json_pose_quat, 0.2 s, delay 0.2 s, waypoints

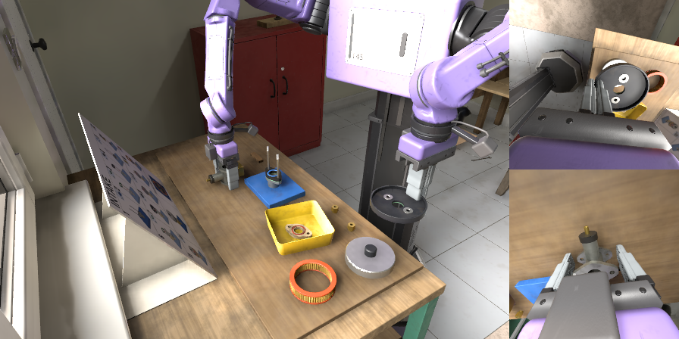R 500 -222 27, 0 0 -100, -27 -96 0, 80. L 421 267 176, 0 0 -100, 96 -27 0, 4. Base. Camera 1010 465 606, -56 -62 -55, -71 70 -6
{"right": {"position": [0.500, -0.222, 0.027], "rotation": [0.001, 0.991, -0.135, 0.000], "gripper": 0.080}, "left": {"position": [0.421, 0.267, 0.176], "rotation": [0.001, -0.797, -0.604, 0.000], "gripper": 0.004}, "base": [0.000, 0.000, 0.000]}

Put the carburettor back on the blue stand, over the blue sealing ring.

{"right": {"position": [0.500, -0.223, 0.027], "rotation": [0.000, 0.992, -0.129, -0.001], "gripper": 0.055}, "left": {"rotation": [0.001, -0.799, -0.602, 0.000], "gripper": 0.000}}
